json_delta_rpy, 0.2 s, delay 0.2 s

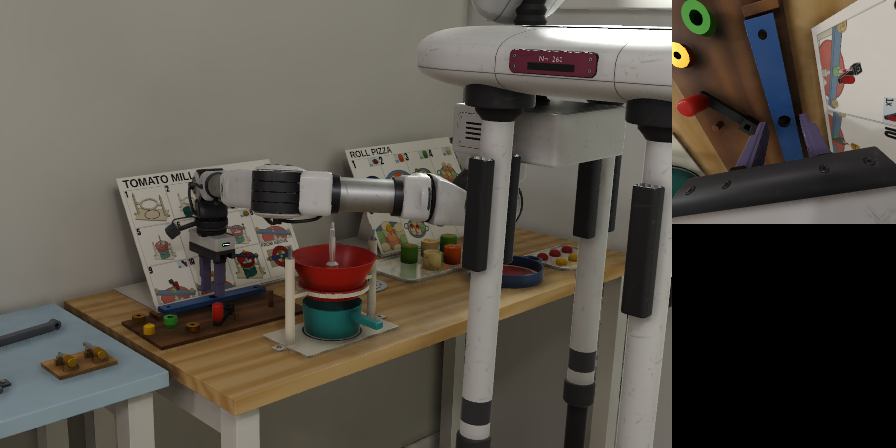R 796 196 50, 0 0 -100, 100 -6 0, 43. Base. Camera -654 1184 622, 71 -66 -24, -68 -74 1

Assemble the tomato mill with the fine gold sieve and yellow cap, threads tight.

{"arm": {"position": {"x": 0.0, "y": -0.2, "z": -2.0}}}
